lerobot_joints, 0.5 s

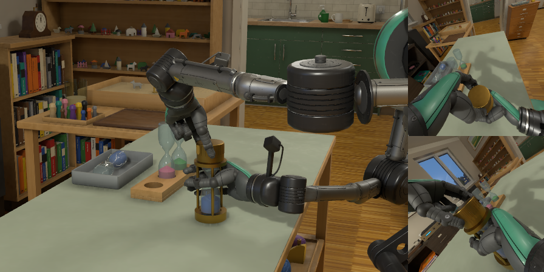R joints 10 8 -38 105 103 77 -22, 537 -137 87, 99 1 -15, 2 -100 9, 17, tips 15 32 122, 20 79 126, 5 48 125, -13 61 121, -28 65 109. L joints 95 3 -87 55 122 -70 -30, 502 -140 154, -39 -4 -92, -13 99 1, 48, tips 17 -14 125, 23 -79 125, 5 -76 125, -10 -43 56, -22 -42 51. Torso joints 213. Base. Camera 522 1044 477, -1 -97 -24, -100 1 1
{"right_j1.pos": 10.0, "right_j2.pos": 7.7, "right_j3.pos": -37.7, "right_j4.pos": 105.5, "right_j5.pos": 103.4, "right_j6.pos": 76.7, "right_j7.pos": -22.1, "right_grip.pos": 18, "right_thumb_x.pos": 14.7, "right_thumb_y.pos": 31.6, "right_thumb_z.pos": 122.3, "right_index_x.pos": 20.5, "right_index_y.pos": 79.0, "right_index_z.pos": 125.7, "right_middle_x.pos": 4.6, "right_middle_y.pos": 48.0, "right_middle_z.pos": 125.0, "right_ring_x.pos": -12.7, "right_ring_y.pos": 61.1, "right_ring_z.pos": 120.8, "right_little_x.pos": -27.7, "right_little_y.pos": 65.5, "right_little_z.pos": 109.3, "left_j1.pos": 95.3, "left_j2.pos": 3.2, "left_j3.pos": -86.6, "left_j4.pos": 54.6, "left_j5.pos": 122.3, "left_j6.pos": -70.0, "left_j7.pos": -29.9, "left_grip.pos": 50, "left_thumb_x.pos": 16.9, "left_thumb_y.pos": -14.4, "left_thumb_z.pos": 124.5, "left_index_x.pos": 23.4, "left_index_y.pos": -78.8, "left_index_z.pos": 125.1, "left_middle_x.pos": 5.5, "left_middle_y.pos": -76.3, "left_middle_z.pos": 124.9, "left_ring_x.pos": -10.2, "left_ring_y.pos": -42.5, "left_ring_z.pos": 55.8, "left_little_x.pos": -21.8, "left_little_y.pos": -41.7, "left_little_z.pos": 50.8, "t1.pos": 213.4, "forward.pos": 0.0, "left.pos": 0.0, "turn_left.pos": 0.0}

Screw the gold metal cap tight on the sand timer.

{"right_j1.pos": 10.8, "right_j2.pos": 9.6, "right_j3.pos": -39.2, "right_j4.pos": 106.5, "right_j5.pos": 105.2, "right_j6.pos": 78.0, "right_j7.pos": -22.0, "right_grip.pos": 18, "right_thumb_x.pos": 14.7, "right_thumb_y.pos": 30.5, "right_thumb_z.pos": 122.3, "right_index_x.pos": 20.5, "right_index_y.pos": 80.0, "right_index_z.pos": 125.7, "right_middle_x.pos": 4.0, "right_middle_y.pos": 48.9, "right_middle_z.pos": 124.9, "right_ring_x.pos": -12.7, "right_ring_y.pos": 62.7, "right_ring_z.pos": 120.8, "right_little_x.pos": -28.0, "right_little_y.pos": 66.7, "right_little_z.pos": 109.3, "left_j1.pos": 95.6, "left_j2.pos": 5.0, "left_j3.pos": -87.0, "left_j4.pos": 57.7, "left_j5.pos": 121.6, "left_j6.pos": -67.6, "left_j7.pos": -27.0, "left_grip.pos": 50, "left_thumb_x.pos": 17.0, "left_thumb_y.pos": -13.2, "left_thumb_z.pos": 124.5, "left_index_x.pos": 23.6, "left_index_y.pos": -79.9, "left_index_z.pos": 125.2, "left_middle_x.pos": 5.7, "left_middle_y.pos": -77.4, "left_middle_z.pos": 125.0, "left_ring_x.pos": -10.4, "left_ring_y.pos": -42.8, "left_ring_z.pos": 55.4, "left_little_x.pos": -21.1, "left_little_y.pos": -40.9, "left_little_z.pos": 51.4, "t1.pos": 213.3, "forward.pos": 0.0, "left.pos": 0.0, "turn_left.pos": 0.0}
